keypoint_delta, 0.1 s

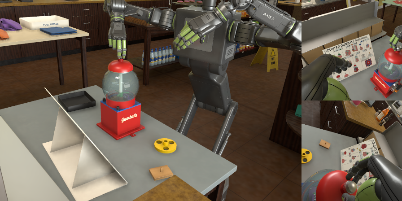R -116 345 1199, 0 100 0, 12 0 -99, 26, tips 15 26 124, 24 67 125, 5 67 125, -10 42 58, -22 41 53. L 155 232 1017, -23 86 45, 89 0 46, 96, tips 15 12 123, 21 -106 124, 4 -106 125, -13 -107 122, -28 -104 102. Base. Camera 722, 2 43 90, 100 -5 0

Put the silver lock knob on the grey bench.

R500500499520500504482501498t500500500i499501500m500500500r500499505l500499503 L500500499 B500500500
